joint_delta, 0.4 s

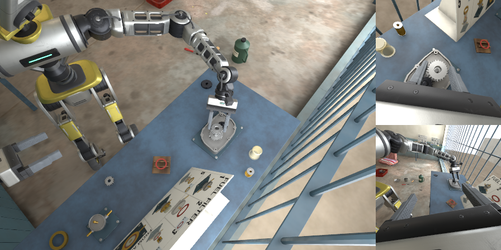R joints 53 27 -22 94 -63 88 -69, 428 -56 316, -23 94 -24, 87 31 38, 110. L joints 55 75 -61 71 -61 56 -59, 519 466 94, 51 -43 -74, -64 -77 0, 50. Torso joints 430. Base. Camera 821 162 905, -40 23 -89, 48 88 1

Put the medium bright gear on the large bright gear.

L477483498476512482471490 B500500500
